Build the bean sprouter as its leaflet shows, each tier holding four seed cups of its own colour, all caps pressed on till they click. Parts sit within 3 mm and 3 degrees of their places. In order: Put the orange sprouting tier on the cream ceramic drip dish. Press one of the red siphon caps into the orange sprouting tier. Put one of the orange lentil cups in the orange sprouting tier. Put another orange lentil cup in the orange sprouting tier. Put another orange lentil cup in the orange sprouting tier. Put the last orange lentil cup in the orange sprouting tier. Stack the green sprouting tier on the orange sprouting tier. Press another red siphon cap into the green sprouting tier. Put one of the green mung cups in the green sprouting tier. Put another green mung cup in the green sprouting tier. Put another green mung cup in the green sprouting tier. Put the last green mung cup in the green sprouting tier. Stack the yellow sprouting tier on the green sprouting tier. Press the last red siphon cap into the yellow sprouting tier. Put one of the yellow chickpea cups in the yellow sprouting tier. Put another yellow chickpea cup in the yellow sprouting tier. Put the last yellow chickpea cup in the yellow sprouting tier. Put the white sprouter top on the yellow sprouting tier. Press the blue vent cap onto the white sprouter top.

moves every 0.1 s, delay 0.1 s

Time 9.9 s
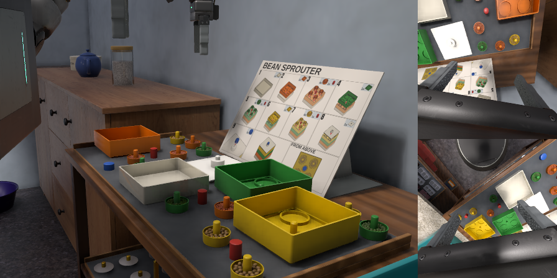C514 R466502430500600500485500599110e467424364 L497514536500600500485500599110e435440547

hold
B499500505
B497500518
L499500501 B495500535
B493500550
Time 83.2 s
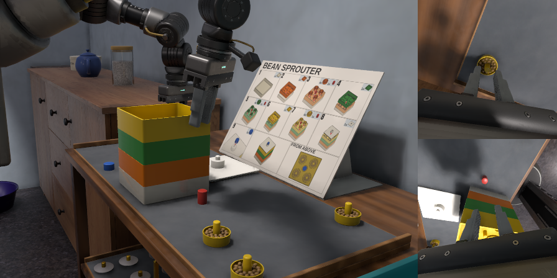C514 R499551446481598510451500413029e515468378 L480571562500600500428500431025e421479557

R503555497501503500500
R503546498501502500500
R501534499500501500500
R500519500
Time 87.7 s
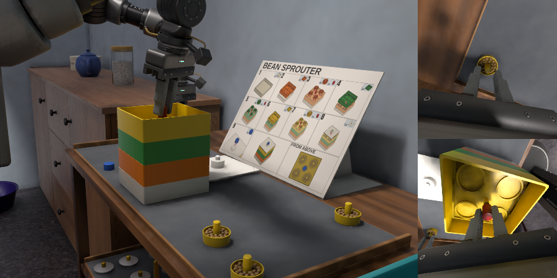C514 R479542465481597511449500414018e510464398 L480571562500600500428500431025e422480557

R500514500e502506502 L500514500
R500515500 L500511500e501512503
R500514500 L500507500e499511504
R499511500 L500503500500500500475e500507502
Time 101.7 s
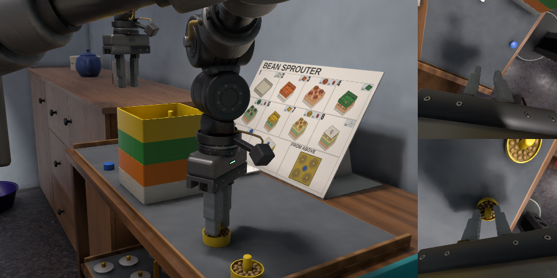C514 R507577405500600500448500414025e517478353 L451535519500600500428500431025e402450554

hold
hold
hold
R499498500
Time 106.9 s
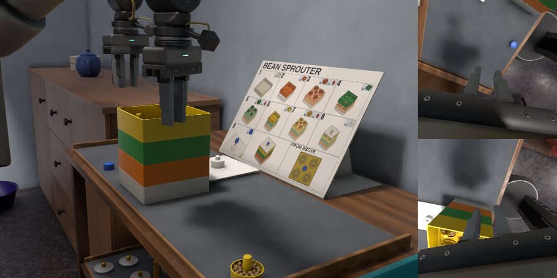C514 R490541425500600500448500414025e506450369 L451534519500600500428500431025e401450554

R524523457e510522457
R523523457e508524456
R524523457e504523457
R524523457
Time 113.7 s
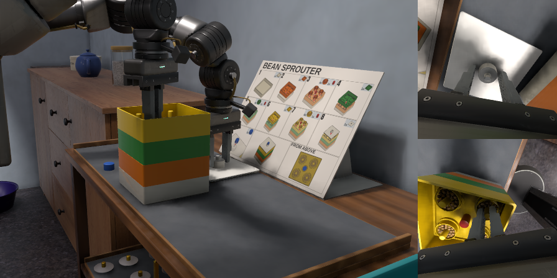C514 R476546452500600500448500414011e501450400 L509579497500600500428500431045e453486513

hold
hold
L500500501500500500460
L500500500500500500460
L500500500500500500460
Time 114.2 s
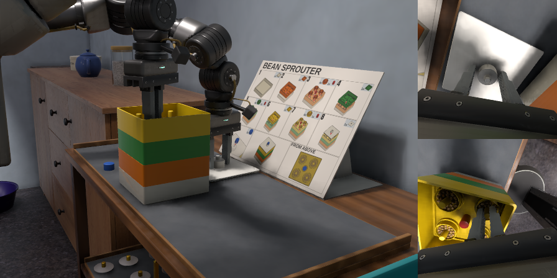C514 R476546452500600500448500414011e501450400 L509579497500600500428500431041e453486513

L500500500500500500466
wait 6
R500500500500500500515
hold
hold
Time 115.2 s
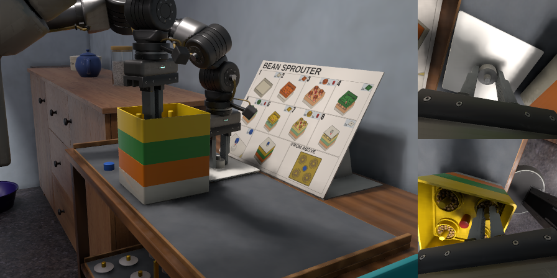C514 R476546452500600500448500414015e501450400 L509579497500600500428500431032e453486513

hold
R499496500 L500495500
R499488500 L500487500
R500475499 L499473499
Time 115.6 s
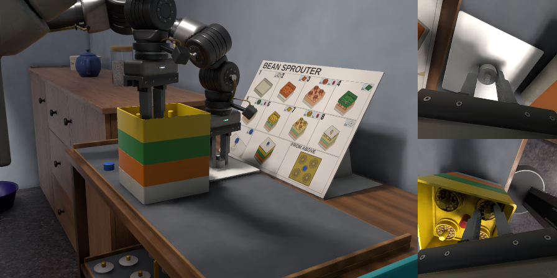C514 R476545452500600500448500414026e500449399 L509578497500600500428500431032e453484513

R501462498 L498459498
R507460490500500500534e489476475 L497449498
R516470478e495483465 L496445497
R526484466e504493457 L496444496
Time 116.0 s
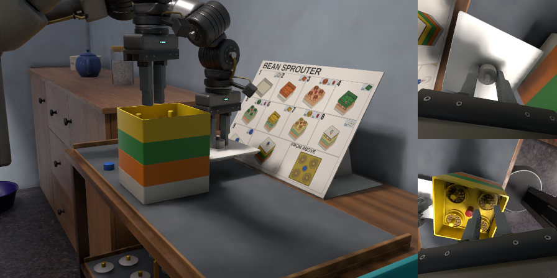C514 R478530449500600500448500414035e497441389 L509561496501600500428501431032e449471513

R531495460e509502455 L497446496
R533502458e510506454 L498446495
R532505458e509509455 L496448495
R531506458e507511457 L489457490
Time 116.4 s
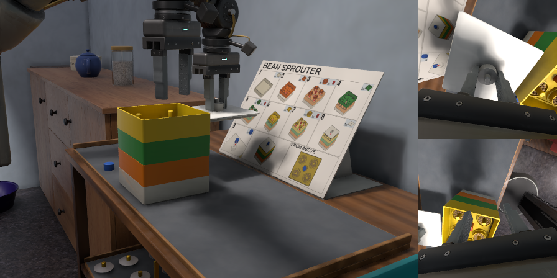C514 R491529433500600500448500414060e501443370 L507538494500600500428500431032e445458508

R532507458e506512458 L479473480500501500500e484474498
R532507458e504513459 L470488470500502501500e483478505
R533507458e502514460 L464495463500502501500e486483508
R532507459e500514463 L462498461499502500500e489489508
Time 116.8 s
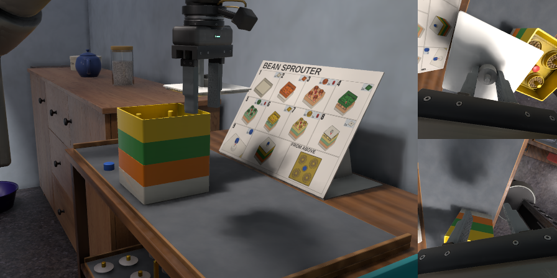C514 R504532415499600500448500414060e503449352 L498528485500600500427500432032e438449508

R531507460e498512466 L462499460499502500500
R526506465e494505474 L464501464
R520504474e493500482 L468506468500502501500
R512501486e496499491 L478512478
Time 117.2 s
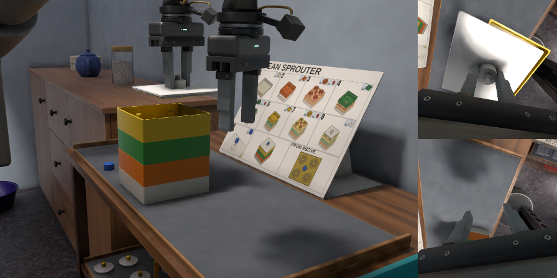C514 R517535399499600500448500414060e501452340 L482529468501600500425501434032e436446510

R505500495e499500497 L489517489
Re500499501 L497515497
L500508500
hold
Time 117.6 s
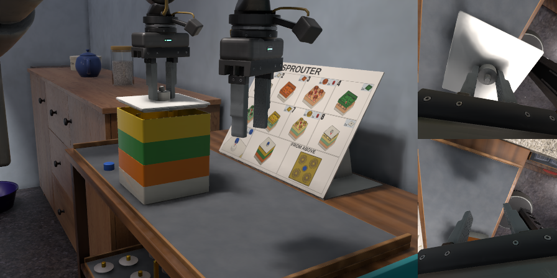C514 R518535398500600500448500414060e501452340 L479534465500600500424500435032e438449510

hold
hold
L500503500
L500506500
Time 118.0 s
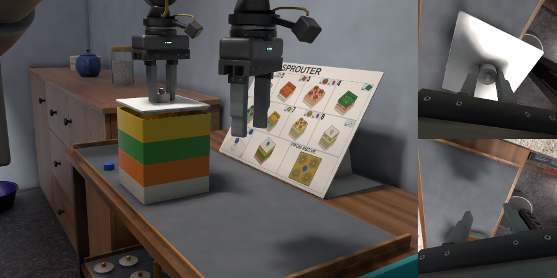C514 R518535398500600500448500414060e501452340 L479535465500600500424500435032e438449510

L500507500
R500500500 L500506500
L499505500
L499504500
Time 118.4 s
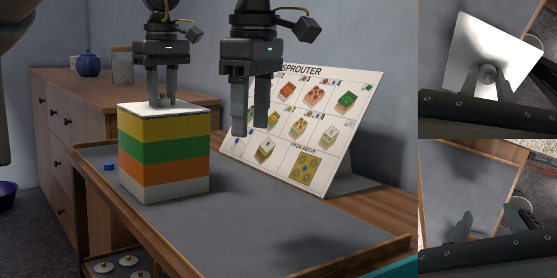C514 R518535398500600500448500414060e501452340 L479537464500600500424500435032e439451510

hold
hold
L500501501500500500513
hold
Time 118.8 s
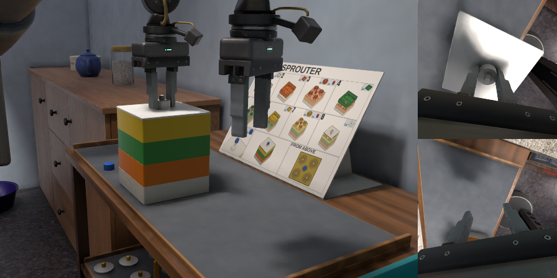C514 R518535398500600500448500414060e501452340 L479538464500600500424500435032e439451511

hold
hold
L500498500
L500490499
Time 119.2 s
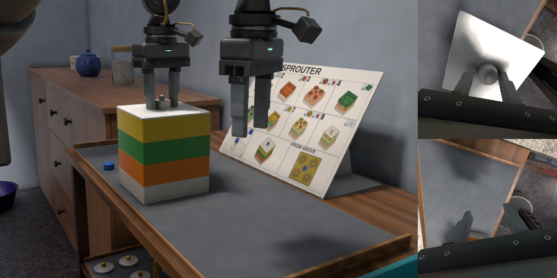C514 R518535398500600500448500414060e501452340 L479538465500600500424500435045e439451511

L499479500
L495467504
L489461510500500500491
L476473521500499500500
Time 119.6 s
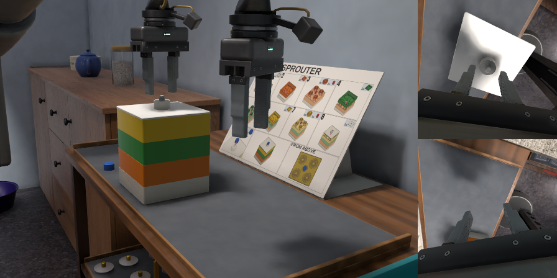C514 R518535397500600500448500414060e501452340 L476524467501600500424500434045e434444511

L463492532500498500500
L458508538
L458517539500498501500
L463530533500498501500e484515540
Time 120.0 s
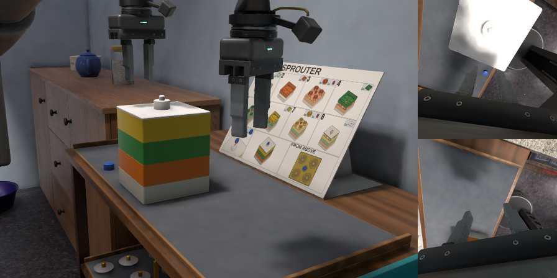C514 R518535398500600500448500414060e501452340 L461527480501600500426501433036e424444529

L469541525e493522533
L474547521500499501500e501527528
L476550521e504531526
L477551521500499500500
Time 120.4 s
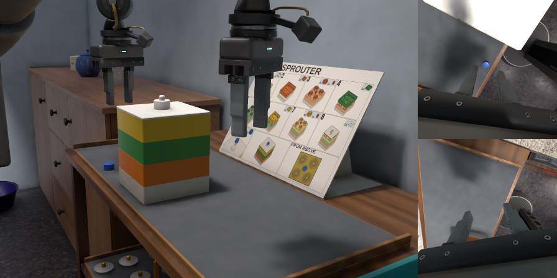C514 R518535398500600500448500414060e501452340 L450545490500600500427500432036e423454541

L478551520500499500500
L483552514500499500500
L490552508
L496543503e514533504
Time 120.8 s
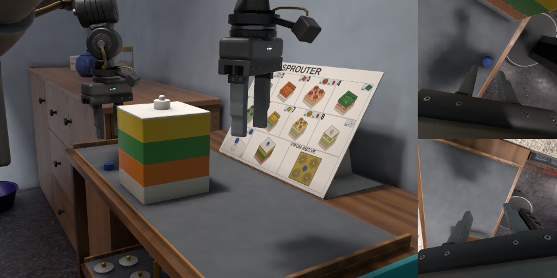C514 R518535398500600500448500414060e501452340 L442569496500600500428500431036e427472549

L499530501e510523500
L499515500
hold
hold
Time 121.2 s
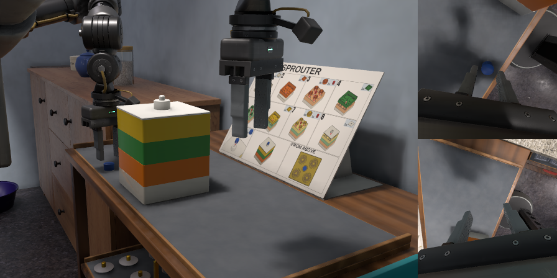C514 R518535398500600500448500414060e501452340 L442575496500600500428500431036e430478549

hold
hold
L500505500
L499511500
L499514501
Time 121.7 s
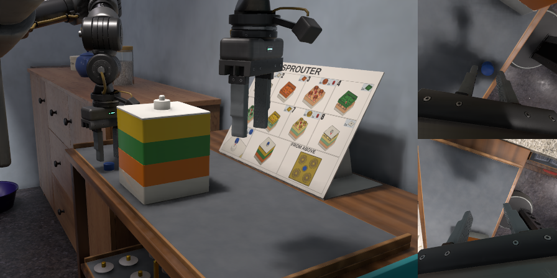C514 R518535398500600500448500414060e501452340 L442577496500600500428500431036e430480549

L500513501
L500509500
L500505499
L500502500
